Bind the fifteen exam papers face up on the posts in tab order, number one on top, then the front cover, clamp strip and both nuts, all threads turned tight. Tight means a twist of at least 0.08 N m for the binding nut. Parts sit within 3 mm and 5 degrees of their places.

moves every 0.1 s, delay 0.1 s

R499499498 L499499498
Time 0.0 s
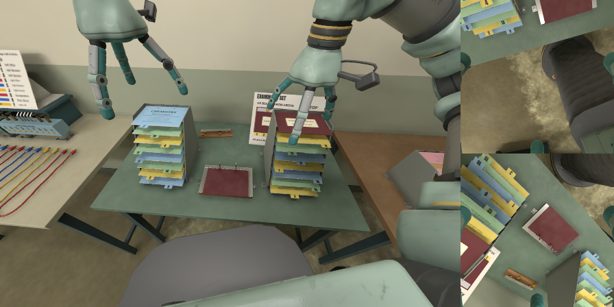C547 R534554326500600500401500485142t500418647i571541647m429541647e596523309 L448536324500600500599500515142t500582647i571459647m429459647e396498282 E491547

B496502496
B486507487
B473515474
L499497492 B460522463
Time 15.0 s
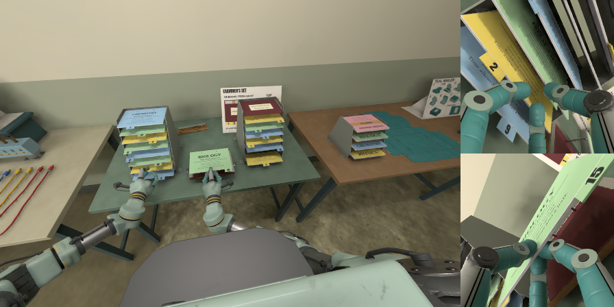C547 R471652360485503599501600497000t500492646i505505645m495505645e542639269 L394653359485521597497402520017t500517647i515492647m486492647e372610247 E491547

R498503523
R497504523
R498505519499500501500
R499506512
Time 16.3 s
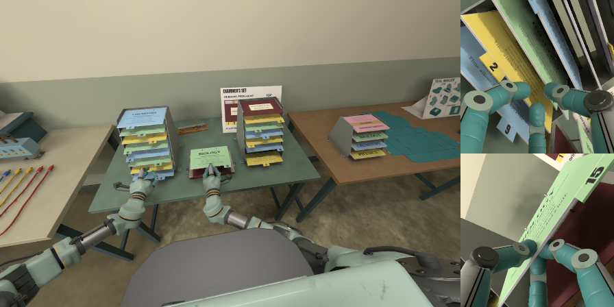C547 R469657369485505599500600495000t500492646i505505645m495505645e537636276 L394653359485521597497402520017t500517647i515492647m486492647e372610247 E491547

hold
R502498499
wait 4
R501503499499500499500 L500499503
R501508499497500499500 L498500508
R501516499494500499500 L496501516
R501522499491500499500 L494501523
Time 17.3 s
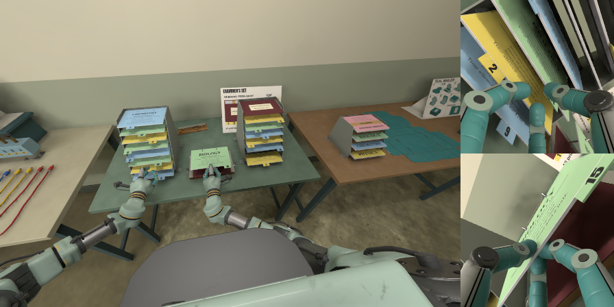C547 R470658369485507599501600493000t500492646i505505645m495505645e537636276 L394654360485521597497402520017t500517647i515492647m486492647e372610247 E491547

R501524499488500498500 L494502528
R501520500485500498500 L493502529
R502514500485500498500 L494502524
R501507499488500498500 L495501518
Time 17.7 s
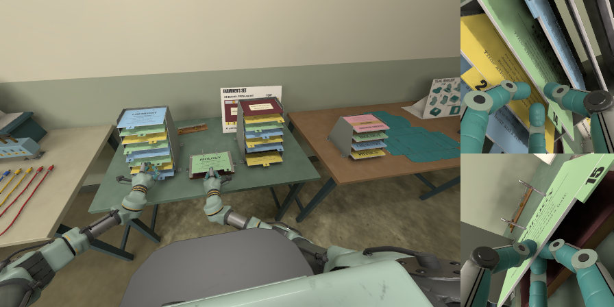C547 R470665369485518597503598482000t500492646i505505645m495505645e536636275 L392655368485520597497402520017t500517647i515492647m486492647e375611253 E491547

R501503498492500499500 L498500510
hold
hold
Rt500529479i467479467 Lt500495500i497502500m504502500
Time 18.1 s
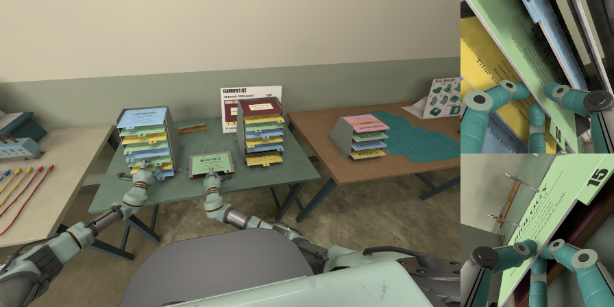C547 R470668369486529595504596472000t500492646i505505645m495505645e536636275 L391656373485521597497402520017t500517647i515492647m486492647e377611256 E491547

Rt500522485i474483477m525483477 Li496502500m504503500
Rt500508495i491493493m509493493 Lt500495500i496502500m504503500
Rt500497500i504501500m495501500 Lt500494500i496502500m505503500
Rt500496501i506502501m494502501 Lt500500499i496502500m505503500
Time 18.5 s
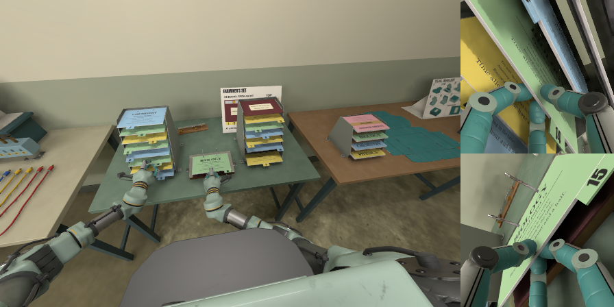C547 R470668369486529595504596471000t500490646i506505646m494505646e536636275 L391655373485521597497402520009t500512647i511494647m489494647e377611257 E491547

Rt500496501m495501501 Li496503500m505503500
R501499499m496500501 Lt500501499i495503500m506504499
R502498495 L502497496502500501500i495503500
R503498489t500497500i504502500m495502500 L502496491506500501500t500493497i492505495m509506494
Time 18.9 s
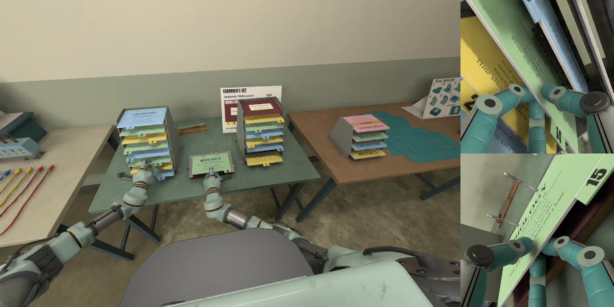C547 R470668369486529595504596471010t500486647i511507646m489507646e536636275 L391656373485521597497402520004t500513647i508495648m494496648e378611257 E491547

R505497479 L503496483511499502500t500481489i478513482m523514481
R508494472m496502500 L505496475515500502500t500471481i467519467m534519466
R513488473m499501500 L508495464516500503500t500470479i466519464m535520463
R521481481501500500500 L509494455514500502500i466519465m535520463
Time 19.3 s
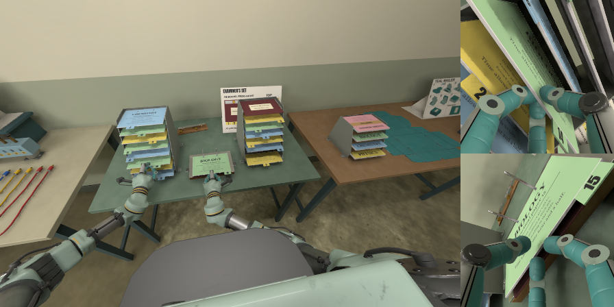C547 R471668363486529595504596471018t500484647i514509646m485509646e538638271 L391655368485510598498400510000t500511646i505497646m496497646e379614253 E491547

R531472498502500500500m501500500 L510494445510500502500
R538466513 L512495439506500501500
R544461524503500500500 L515496438e488499458
R547458530 L521496443
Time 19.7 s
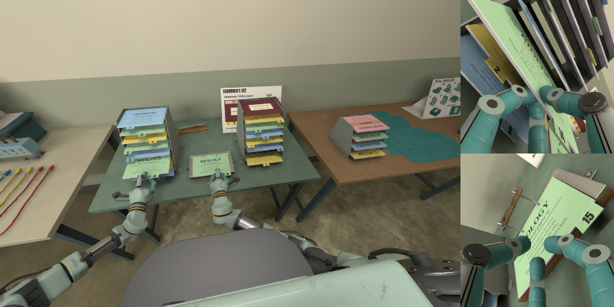C547 R480660362486528595504596472018t500483647i514509646m485509646e547639269 L394653351485500599500400499000t500510646i505497645m496497646e377618241 E491547

R548458531503500501500e542485525 L532496458
R548457533503500501500 L544497474
R548457532503500501500 L557497491
R548457533503500500500 L565497502
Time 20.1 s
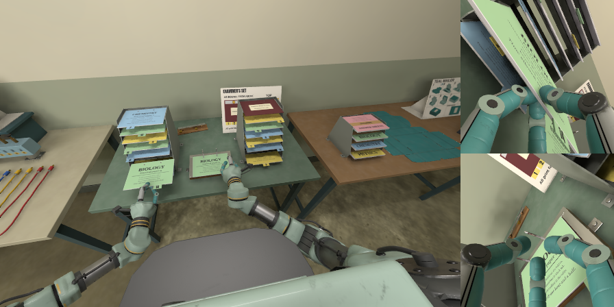C547 R495647372485525596503597475018t500483647i514509646m486509646e560636276 L404653338485499599500400499000t500510646i505497645m496497646e376618231 E491547

R548458532503500500500 L569497508501500500500
R549458532503500500500 L570497510e543529520
R550463531 L570497511e545527522
R553470531502500501500 L570497511e548525523
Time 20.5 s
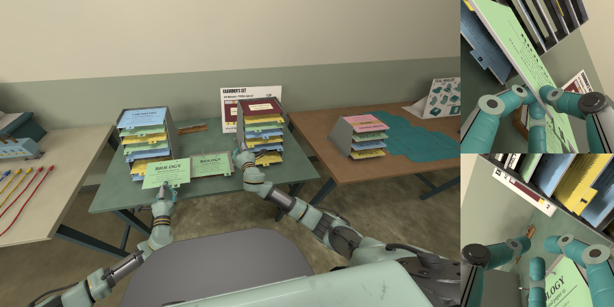C547 R509634382485522596503597478018t500483647i514509646m486509646e572629282 L424653340484498599500400498000t500510646i505497645m496497646e387627233 E491547

R556481530 L569498515e550522525
R560491529 L567497519499500500500
R560498528 L565498525498501500500
R558501526 L562498530497501500500
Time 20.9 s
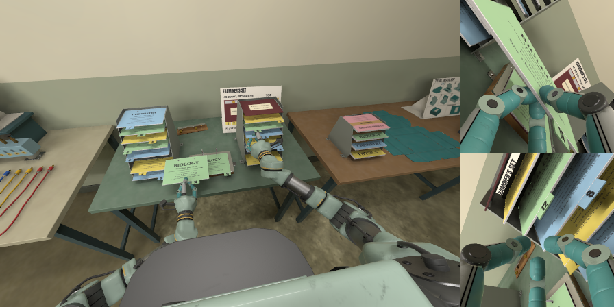C547 R527628392485521597503598479018t500483647i514509646m486509646e585620286 L446652345484499599500400499000t500510646i505497645m496497646e402635241 E491547

R547502520 L559498533497501499500
R535501514 L554498532497500499500
R520500507 L543498526
L531498519498500500500
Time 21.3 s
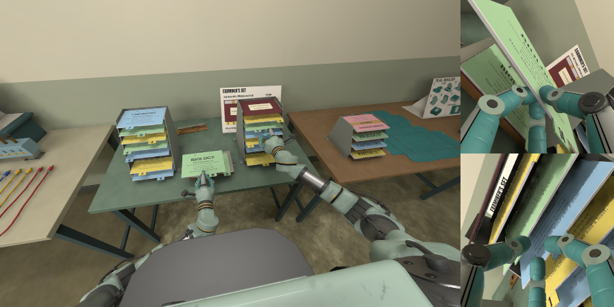C547 R541629399485521597502598479018t500483647i514509646m486509646e594614287 L464652355485502599500400502000t500510646i505497645m496497646e419638250 E491547

L517498510
L508498504
R499498499
hold
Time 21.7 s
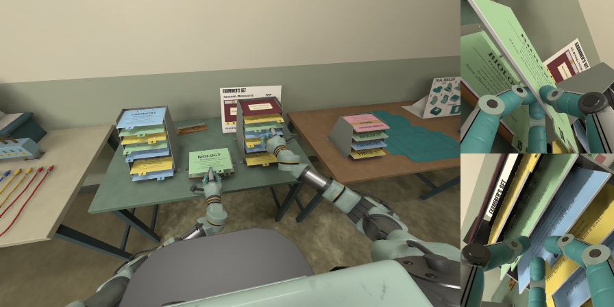C547 R543629399485521597502598479018t500483647i514509646m486509646e595613286 L470652359485503599500400503000t500510646i505497645m496497646e427637255 E491547

hold
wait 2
R497498498
L498498498
hold
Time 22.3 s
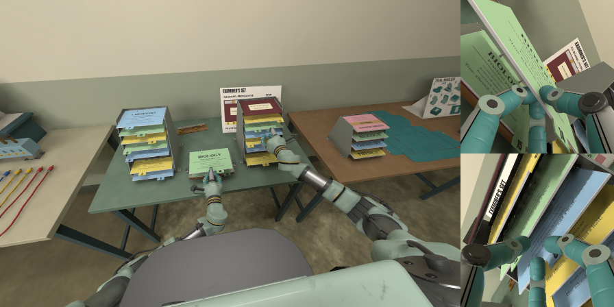C547 R543629399485521597503598479018t500483647i514509646m486509646e595613287 L471652359485504599500400504000t500510646i505497645m496497646e427637255 E491547

hold
R499499499 L499499499
hold
hold
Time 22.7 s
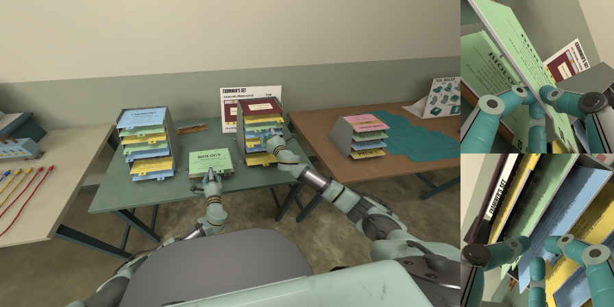C547 R542629399485521597503598479018t500483647i514509646m486509646e595613287 L470652359485504599500400504000t500510646i505497645m496497646e427637255 E491547

L499499504
L497500509500500499500
L496502517499500499500
L495504523
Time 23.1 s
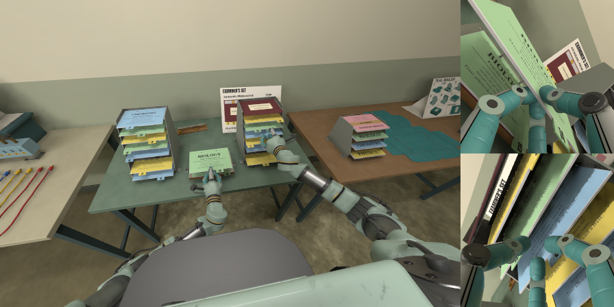C547 R542629399485521597503598479018t500483647i514509646m486509646e594613287 L470653360485503599500400503000t500510646i505497645m496497646e427637256 E491547

L495505524499501499500
L495506520
L496507513
L498507506499500500500
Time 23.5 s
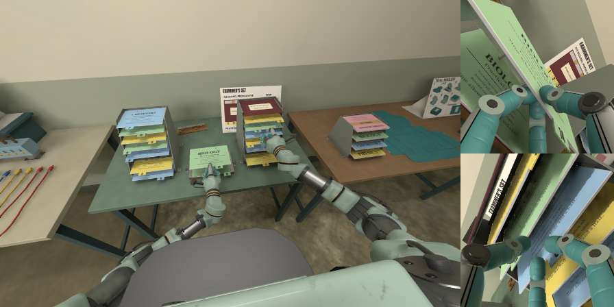C547 R542630399485521597503598479018t500483647i514509646m486509646e594613287 L469655368485505599499400505000t500510646i505497645m496497646e428635261 E491547

L499506502
L500504500
hold
hold
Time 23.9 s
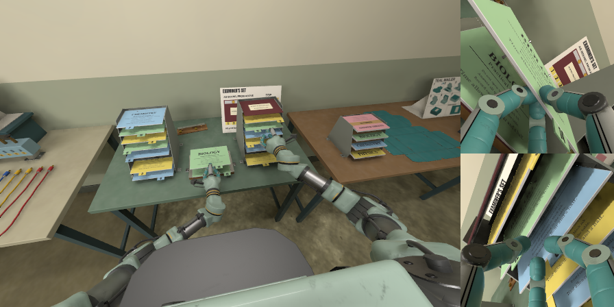C547 R542629399485521597503598479018t500483647i514509646m486509646e595613287 L469657369485506599499400506000t500510646i505497645m496497646e430634262 E491547

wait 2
L499502499499500500500
L499507499497500499500
L499514499494500499500
L499519499490500498500
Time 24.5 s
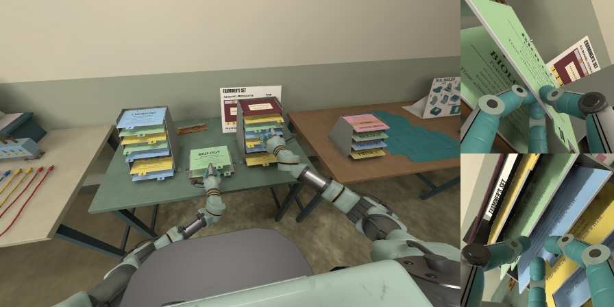C547 R542629399485521597503598479018t500483647i514509646m486509646e595613287 L469658369485506599499400506000t500510645i505497645m496498646e430634263 E491547

L499520499487500498500e499497505
L499517499484500497500
L499511499486500498500
L499506499488500498500t500478486i473516476m528516475
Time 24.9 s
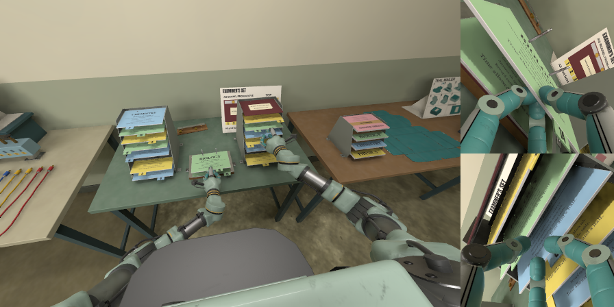C547 R542629399485521597503598479018t500483647i514509646m486509646e594613287 L469665369485519597497402519000t500510645i505497645m496497646e430634263 E491547

Lt500492496i490506493m511506493
Lt500501500i500499500m499500500
Lt500502500i501499500m498499500
hold
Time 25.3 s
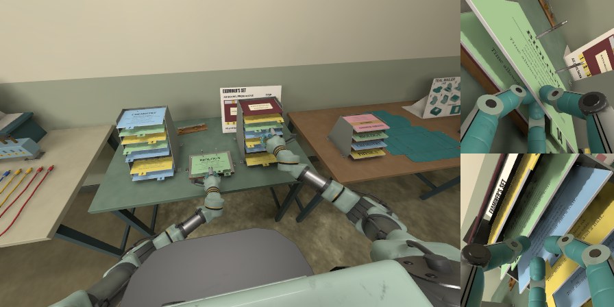C547 R542629399485521597503598479018t500483647i514509646m486509646e594613287 L469667369486529595495404529001t500511646i506496646m495496647e429634264 E491547

hold
Li500501499
L500499495
L499499489t500503500i504499500m497499500
L499498480t500507500i507497500m492496500
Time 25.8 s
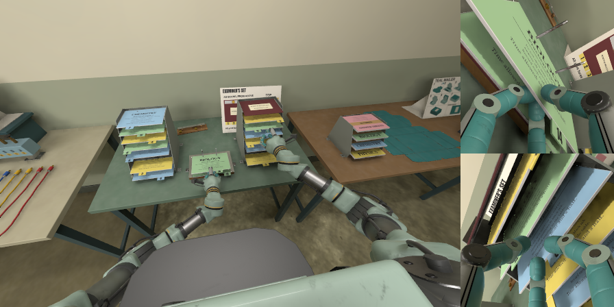C547 R542630399485521597503598479018t500483647i514509646m486509646e594613287 L469667369486529594495404529005t500513646i508495646m493495647e429634264 E491547

L497495472t500507500i508496500m491496499
L493489470t500502501i505497501m494497500
L486482474t500498501i502499501
L475473487501500500500m500500501
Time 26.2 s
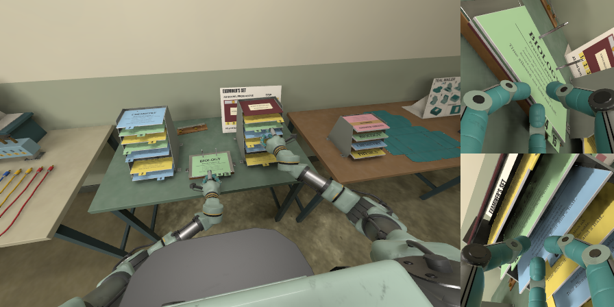C547 R542629399485521597503598479018t500483647i514509646m486509646e594613287 L468666361486530594495404529020t500519646i515491646m485491646e426636258 E491547

L466466499502500500500
L458460509503500501500
L454457515
L452455518503500501500
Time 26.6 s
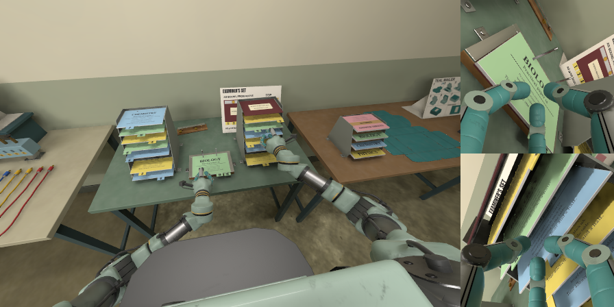C547 R542630399485521597503598479018t500483647i514509646m486509646e594613287 L457656361486528595495404528018t500517647i515491647m485491647e417635255 E491547

L451454519
L451455518503500500500
L451454518503500500500
L451454518503500500500
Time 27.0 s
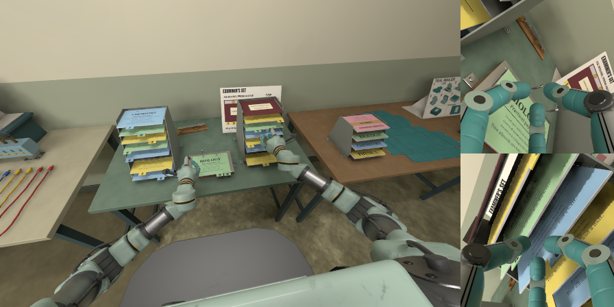C547 R543629399485521597503598479018t500483647i514509646m486509646e595613287 L443642367486525596496403525018t500517647i515491647m485491647e405630258 E491547

L451454518503500501500
L451455518
L451457518503499501500
L449463516
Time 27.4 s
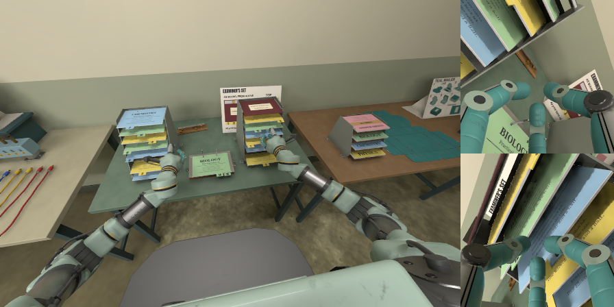C547 R543629399485521597503598479018t500483647i514509646m486509646e595613287 L427628373485523596497403522018t500517647i515491647m485491647e393622262 E491547

L446471514
L440482511501500500500
L437492509
L436499506
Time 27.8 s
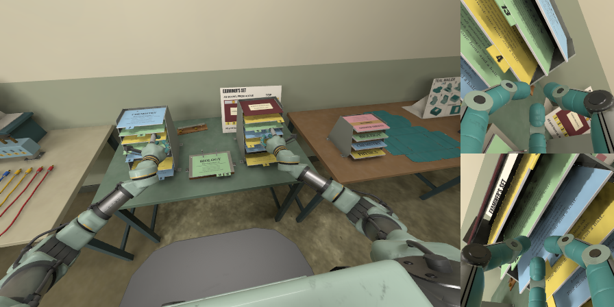C547 R543629399485521597503598479018t500483647i514509646m486509646e595613286 L410620378485521597497402521018t500517647i515491647m485491647e382612263 E491547

L440502505
L451503503
L464502502
L479500501
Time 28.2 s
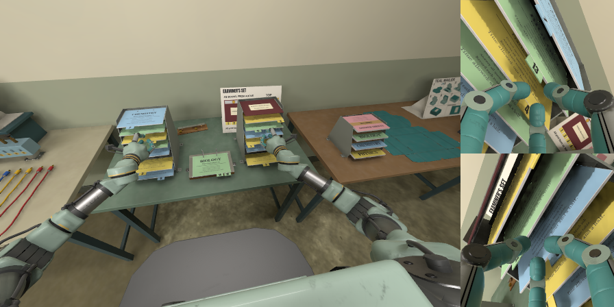C547 R543629399485521597503598479018t500483647i514509646m486509646e595613287 L393621380485521597496402521018t500517647i515491647m485491647e374605259 E491547

hold
hold
hold
hold
hold
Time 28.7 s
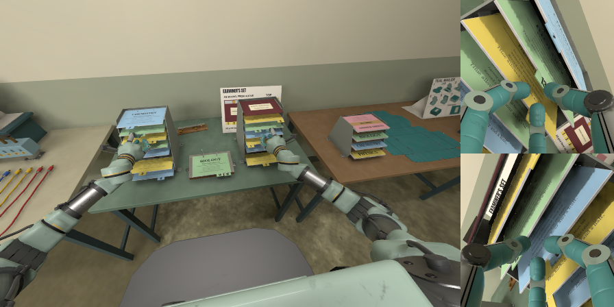C547 R543629399485521597503598479018t500483647i514509646m486509646e595613287 L389621381485521597497402521018t500517647i515491647m485491647e372604258 E491547

hold
L502499499
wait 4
L500498504
L499498510
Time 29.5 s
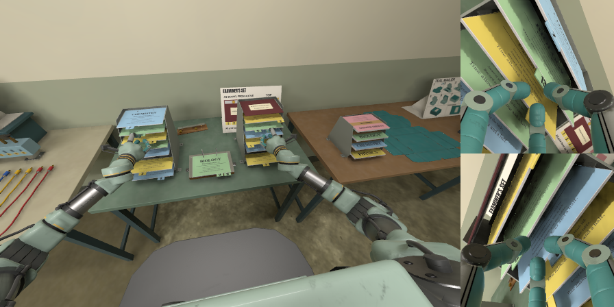C547 R543629399485521597503598479018t500483647i514509646m486509646e595613287 L389621381485521597497402521018t500517647i515491647m485491647e372604258 E491547

L497498519
L496500526
L495499526
L497499522
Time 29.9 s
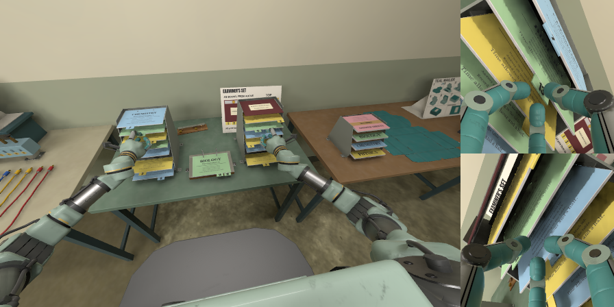C547 R543629399485521597503598479018t500483647i514509646m486509646e595613287 L388621386485521597497402520018t500517647i515491647m485491647e374603262 E491547

L498498513
hold
hold
Lt500496500i496502500m504502500
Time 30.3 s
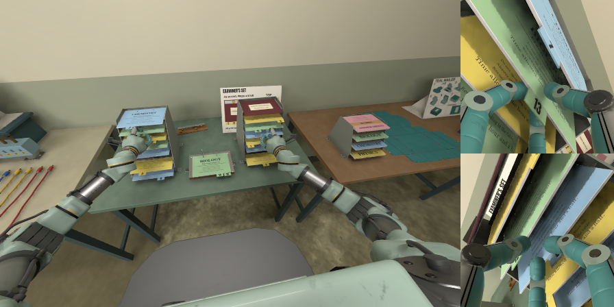C547 R543629399485521597503598479018t500483647i514509646m486509646e595613286 L387621392485521597496402520018t500517647i515491647m485491647e376602267 E491547

Lt500495500i495503500m505503500
Lt500495500i495503500
Lt500495500i495503500m505503500
Lt500495500i495503499m505503499
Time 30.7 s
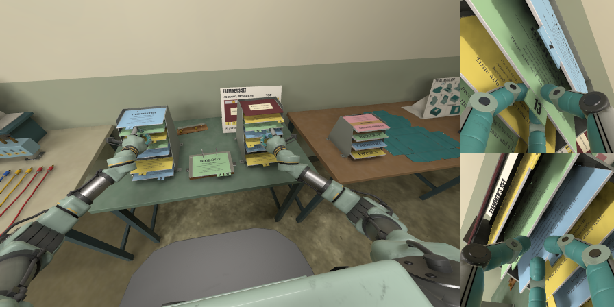C547 R543629399485521597503598479018t500483647i514509646m486509646e595613286 L387621392485521597497402521009t500512647i511493647m489493647e376602267 E491547

Lt500500499i494503499m506503499
Lt500498499i497502499m503502499
L500498495503500500500t500486493i484510489m516510489
L501498491506500501500t500474484i472517475m528517475
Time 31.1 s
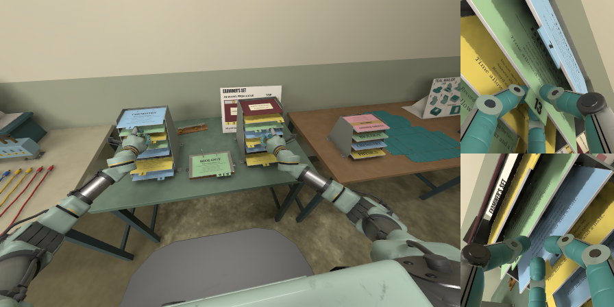C547 R543629399485521597503598479018t500483647i514509646m486509646e595613286 L387621392485521597497402521004t500512647i507495648m493495647e376602267 E491547

L503497483511500502500t500468477i465522463m535522463
L504496476515500503500
L506495465516500503500i467521465m533521465
L507495455514500502500
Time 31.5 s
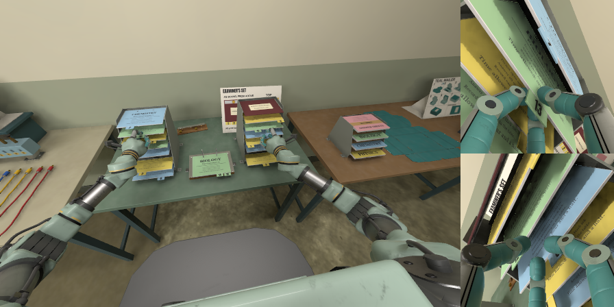C547 R543629399485521597503598479018t500483647i514509646m486509646e595613286 L388621388485512598498401512000t500508646i505495645m495495645e378608262 E491547

L508495445510500501500i467521466m533521466
L509495438
L511495435
L515496437502500501500
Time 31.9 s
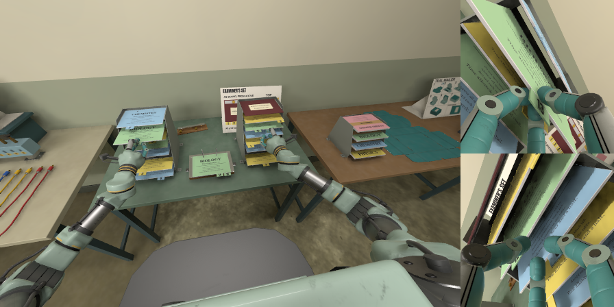C547 R543629399485521597503598479018t500483647i514509646m486509646e595613286 L390620373485500599499400500000t500508646i505495645m495495645e378617247 E491547

L524496447
L534497461
L547497480
L558499495
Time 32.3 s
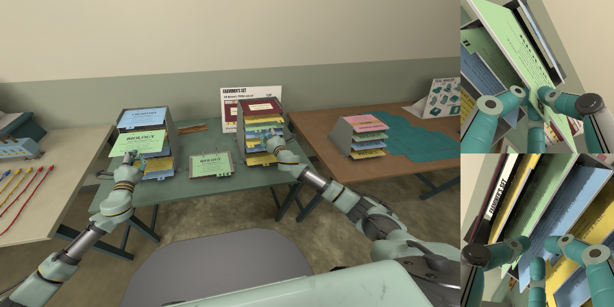C547 R543629399485521597503598479018t500483647i514509646m486509646e595613287 L396619356485499599500400499000t500508646i505495645m495495645e376618233 E491547

L566499505
L569499509
L570498510
L569498510
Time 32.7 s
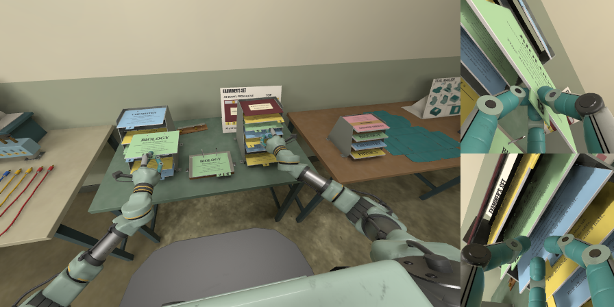C547 R543630399485521597503598479018t500483647i514509646m486509646e595613287 L415619355485498599500400498000t500508646i505495645m495495645e386626237 E491547

L569498509
L568499509
L565505508
L560513507
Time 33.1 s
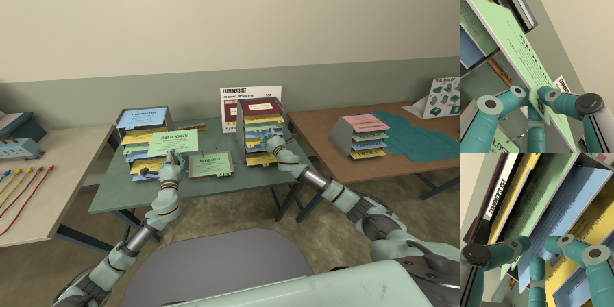C547 R543629399485521597503598479018t500483647i514509646m486509646e595613287 L437619358485498599500400498000t500508646i505495645m495495645e403634245 E491547

L553527504499500499500
L546540500498500499500
L540550498
L536555496498501500500
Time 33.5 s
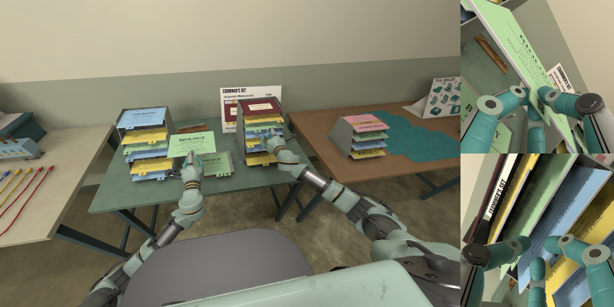C547 R542630399485521597503598479018t500483647i514509646m486509646e594613287 L454626360484499599500400499000t500508646i505495645m495495645e419638248 E491547

L533555496498501500500e530504500
L531553496497501500500e528502503
L525542497e524501505
L518531497e519500504
